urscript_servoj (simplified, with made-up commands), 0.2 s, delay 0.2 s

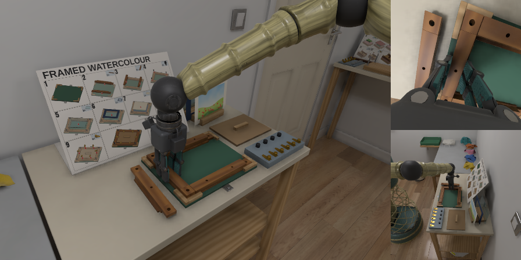R joints 105 23 58 97 101 63 -109, 747 -7 834, 1 0 -100, -4 -100 0, 27. Torso joints 625. Camera 289 323 1316, 63 -58 -52, -65 -76 5
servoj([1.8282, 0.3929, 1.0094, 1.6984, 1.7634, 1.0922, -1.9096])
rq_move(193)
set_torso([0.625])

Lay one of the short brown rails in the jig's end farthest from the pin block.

servoj([1.8310, 0.3927, 1.0057, 1.7021, 1.7570, 1.0922, -1.9047])
rq_move(160)
